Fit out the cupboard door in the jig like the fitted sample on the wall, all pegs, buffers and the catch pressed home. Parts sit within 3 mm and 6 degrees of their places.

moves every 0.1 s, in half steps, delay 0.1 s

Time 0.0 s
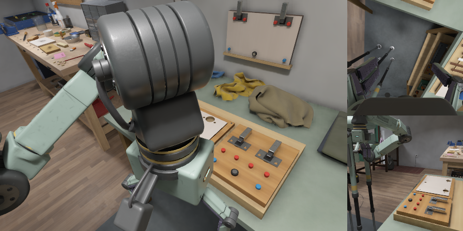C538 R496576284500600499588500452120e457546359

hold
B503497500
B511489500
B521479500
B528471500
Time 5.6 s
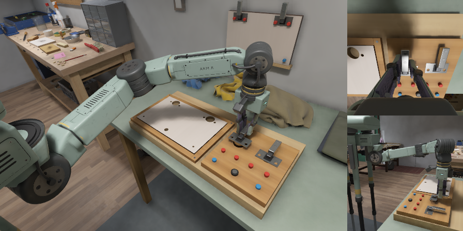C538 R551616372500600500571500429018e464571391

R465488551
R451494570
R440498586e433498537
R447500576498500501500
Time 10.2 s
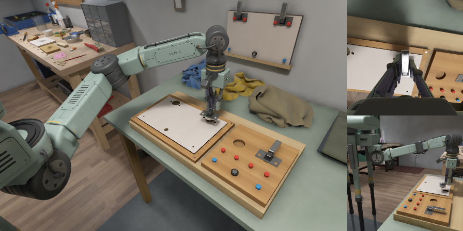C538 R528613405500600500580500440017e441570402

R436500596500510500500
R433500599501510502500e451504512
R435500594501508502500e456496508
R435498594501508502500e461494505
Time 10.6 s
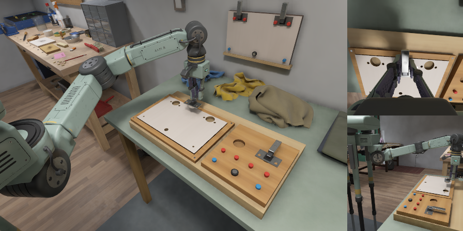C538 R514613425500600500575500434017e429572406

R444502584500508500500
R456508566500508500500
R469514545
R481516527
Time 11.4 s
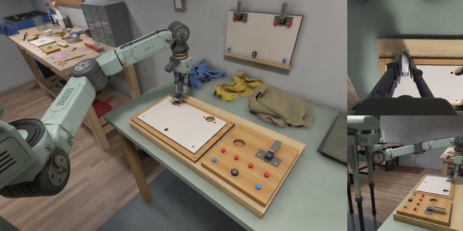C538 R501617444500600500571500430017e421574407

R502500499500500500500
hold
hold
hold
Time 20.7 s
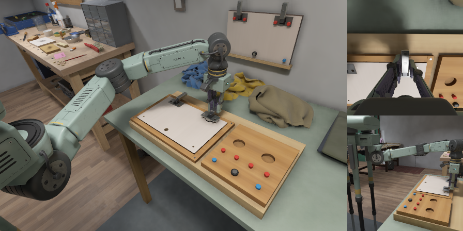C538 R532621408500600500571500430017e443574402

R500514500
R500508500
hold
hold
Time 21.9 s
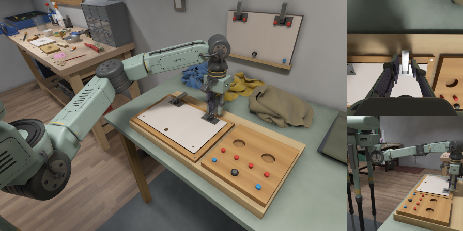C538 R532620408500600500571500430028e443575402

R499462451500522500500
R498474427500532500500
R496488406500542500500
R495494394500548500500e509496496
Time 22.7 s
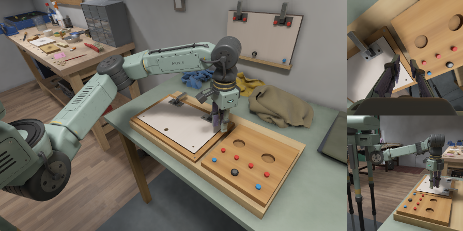C538 R531613371500600501522501402025e447570400

R497512430498532501500
R499518455498520501500
R501518476498512501500
R501516491
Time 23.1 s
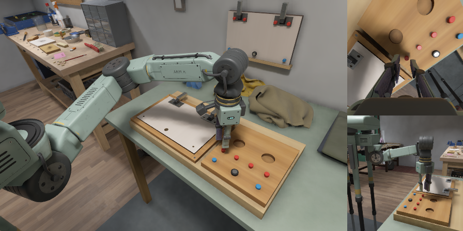C538 R530616358500600500501500400025e451572398

R499510498
hold
hold
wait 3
R500516500
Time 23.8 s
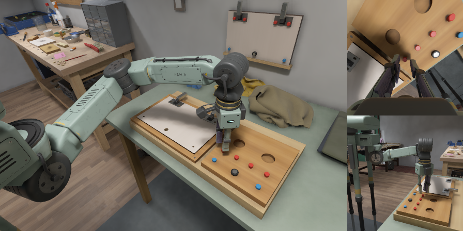C538 R530617358500600500500500400025e452573398

R500530500
R500530500
R500520500500500500481
R500512500
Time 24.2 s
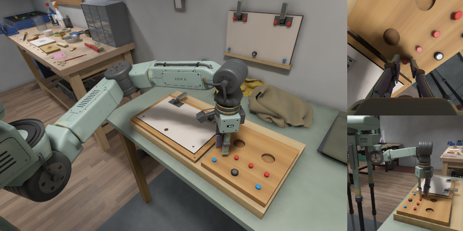C538 R530622358500600500500500400025e452576399

Re496496502
R500502500
hold
hold
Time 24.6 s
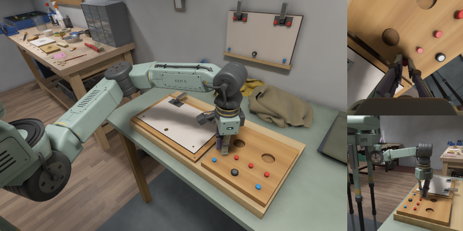C538 R530624358500600500500500400012e451576399

R500498500
R500490500
R500480500
R500464500
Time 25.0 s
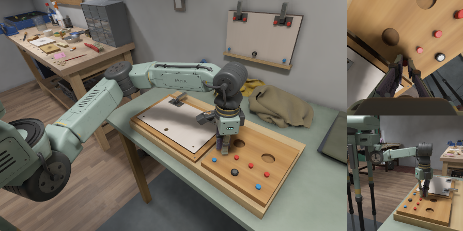C538 R530623358500600500500500400012e451576399

R499456503
R492460516e483464501
R482476534e464456506
R470486558e448472515
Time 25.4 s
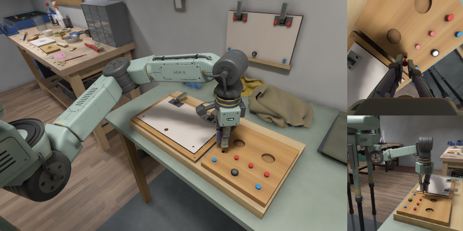C538 R530615359500600500500500400012e451571399

R460490575e436492522
R450496594e425506527
R443500604e419508525
R440500612
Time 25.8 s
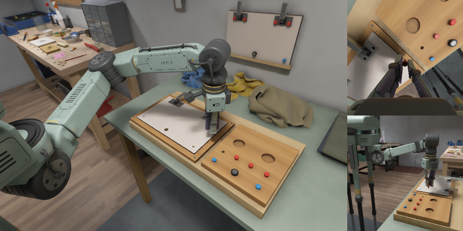C538 R522613374500600500500500400012e438568403

R440500612
R440500612e428500510
R442500611e429476501
R442500611e435480499
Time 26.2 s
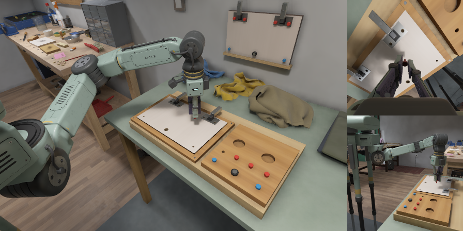C538 R509613397500600499500499400012e421570406

R440500612e444496500
R440500612e455506501
R442500606e461510501
R450504592e472508501
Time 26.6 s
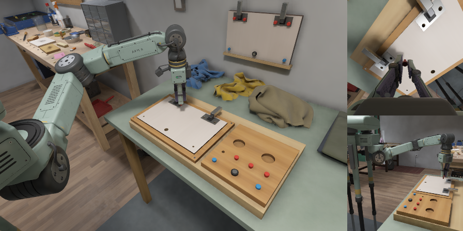C538 R497613421500600499500499400012e409568406

R460508575e480506500
R476512551
R484514530
R493512514
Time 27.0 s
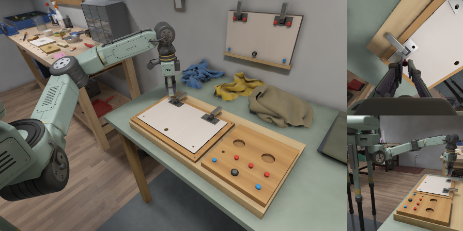C538 R488614436500600500500500400012e405570407

R498510505
hold
hold
hold
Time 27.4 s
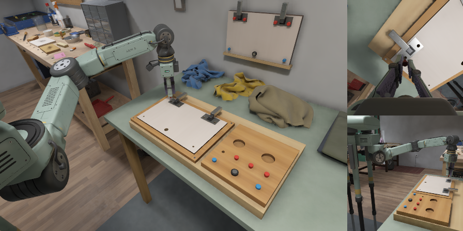C538 R487616439500600500500500400012e404571407

hold
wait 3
R499510498
R499520498
R499524498
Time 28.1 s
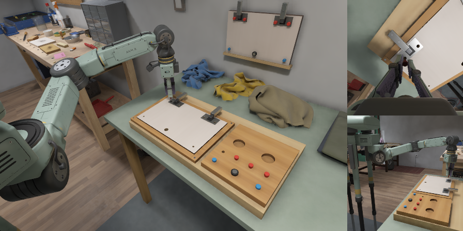C538 R487618438500600500500500400012e404572407

R500518500
R500514500
R500514500
hold
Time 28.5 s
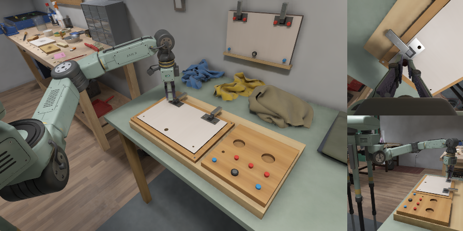C538 R487622438500600500500500400012e404574407

hold
hold
R500514500
R500524500
R500528500
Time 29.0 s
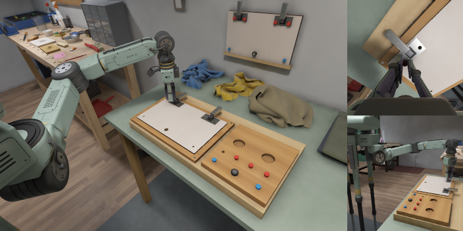C538 R487623438500600501500501400011e403575407

R500528500e498506501
R500530500
hold
R500514500
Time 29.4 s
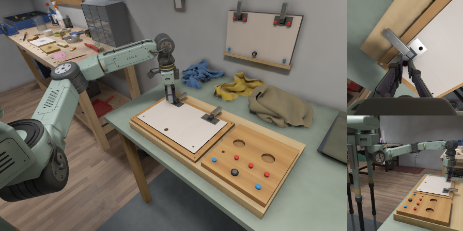C538 R487625438500600501500501400011e403575407

R500506500
R500500500
R502496499
R502494499
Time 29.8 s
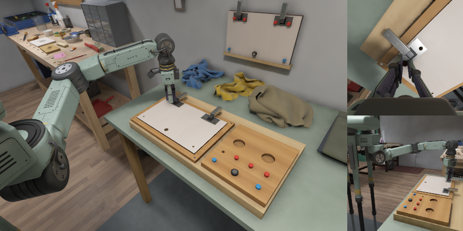C538 R487625439500600500500500400011e403575407

hold
hold
R499494498500500500510
hold
hold
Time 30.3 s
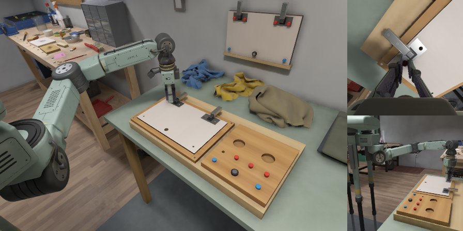C538 R487624438500600500500500400014e403575407

hold
hold
hold
R500492500
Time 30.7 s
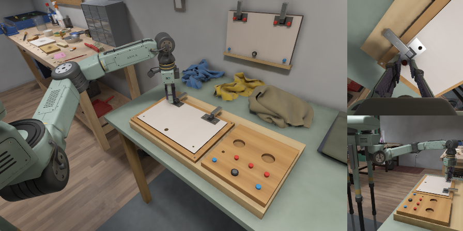C538 R487624438500600500500500400022e403575407

R500476500
R505460491500500500503
R514454477
R525460457e514476496
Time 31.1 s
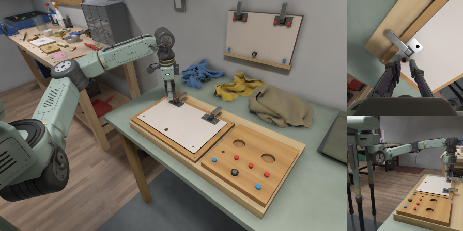C538 R487618437500600500500500400024e404573407

R537472437e520474496
R547486420e525486498
R556494405e539490499
R561500397e545492499
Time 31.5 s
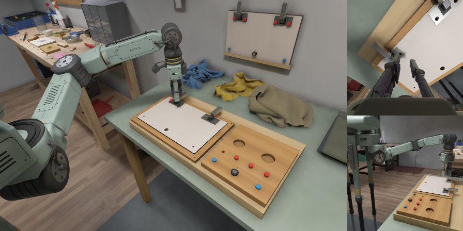C538 R496613423500600500500500400025e408568406

R561502392e553492497
R563500391e557492496
R562500394e560490492
R560500395e567490489
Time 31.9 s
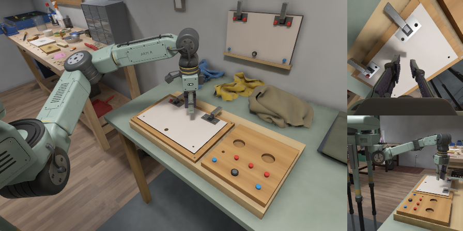C538 R509613400500600500500500400025e419567406

R561500392e572490485
R561500397499500498500e577492481
R562500394e579492476
R561500397e581490471
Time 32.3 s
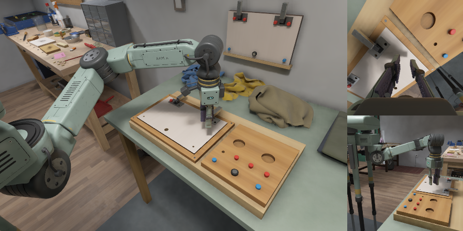C538 R522613378500600500500500400025e434564403

R560500395e583492465
R558502400e580496463
R550506416e568500465
R536512440e549502473
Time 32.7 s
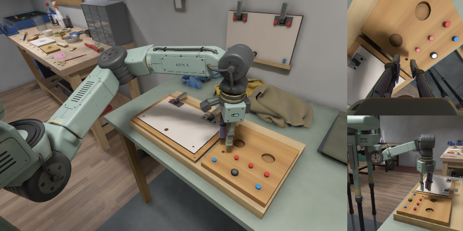C538 R534613357500600500500500400025e452562396

R522518460
R511518480
R506514493
R502510499
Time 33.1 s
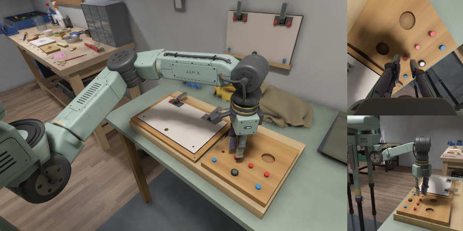C538 R539617349500600500500500400025e459563391

hold
hold
hold
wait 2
R498514501
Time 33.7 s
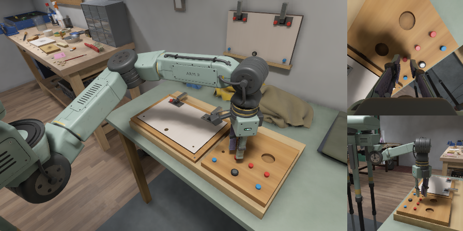C538 R539617349500600500500500400025e460564392

R498528501
R500532500
R499522498500500500482
R499512498
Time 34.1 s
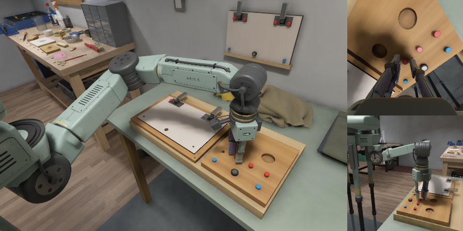C538 R539622349500600500500500400025e460567392

R500506500
hold
hold
hold
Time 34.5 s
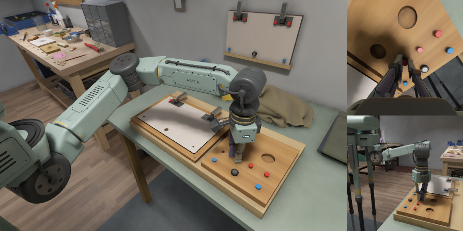C538 R538624349500600500500500400012e460568393

R500498500
R500490500
R500480500
R500464500e498478494
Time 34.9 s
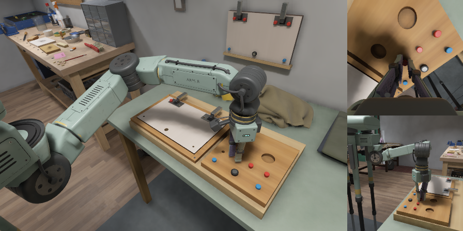C538 R539622349500600500500500400011e460567393

R499456503e497472493
R495462515
R490476532
R482486555
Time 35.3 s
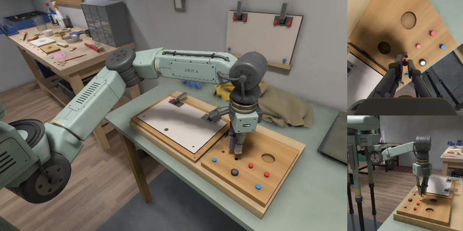C538 R538615350500600500500500400011e459563392

R475492575
R470496590e447502529
R468498600e442502528
R465500608e444504526
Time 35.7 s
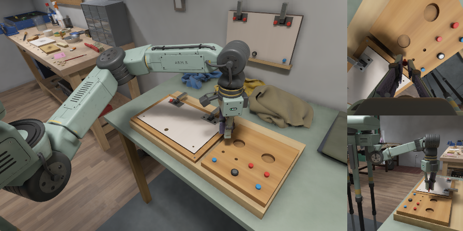C538 R532613368500600500500500400011e450563397

R465502608e446508522
R465500608e449506519
R467500603
R470502590
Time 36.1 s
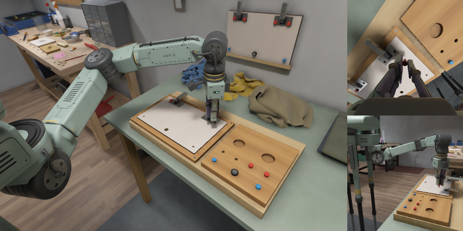C538 R525613390500600500500500400011e438565402

R475508575
R483512553
R490516532
R496512512
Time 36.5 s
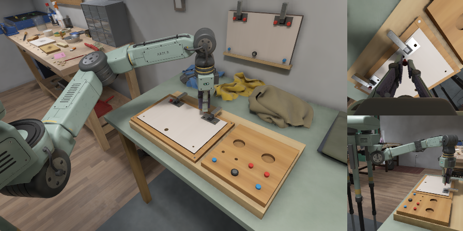C538 R520615404500600500500500400011e432567404

R500510504
hold
hold
hold
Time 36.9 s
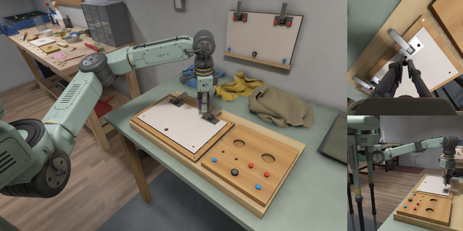C538 R520616405500600500500500400011e431569405

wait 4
R501510497
R502520495
R503524497e503504501
R500520500
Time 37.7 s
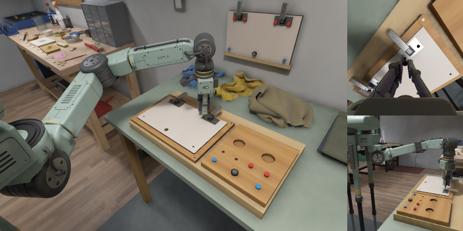C538 R521619405500600500500500400011e431570405

R498514501
R500512500
R500508500
hold
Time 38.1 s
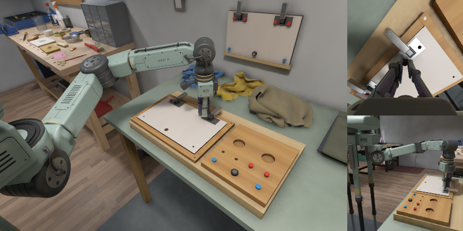C538 R520622405500600500500500400011e431571405

hold
R502514499
R502524499
R500530500
R500530500
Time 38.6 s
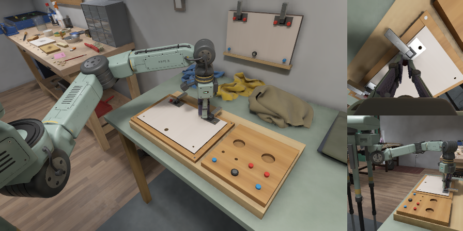C538 R520623405500600500500500400011e431571405

R500528500
hold
R502516499
R502508499
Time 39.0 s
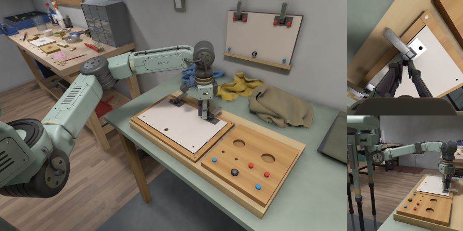C538 R520624405501600501500501400011e431572406

R501502497
R501498497
R501496497
hold
hold
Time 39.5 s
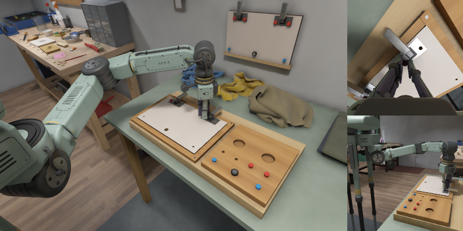C538 R520624405500600500500500400011e431572406

hold
R500496500500500500511
hold
hold
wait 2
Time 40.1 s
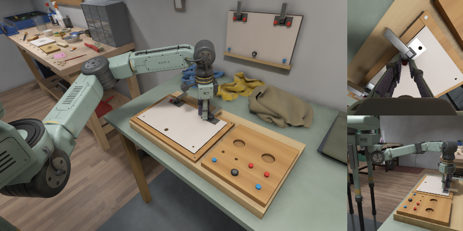C538 R520624405500600500500500400022e431572405

hold
R500492500
R500474500e500480496
R504460490500506500503
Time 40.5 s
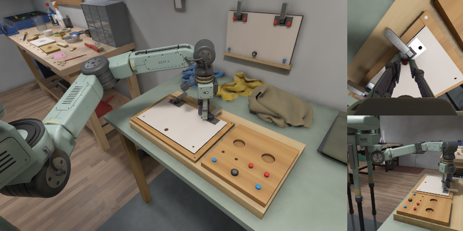C538 R520623405500600500500500400022e431572405

R510454476500516500500
R519460457498530501500
R527472439500542500500
R532486422500556500500e540494488
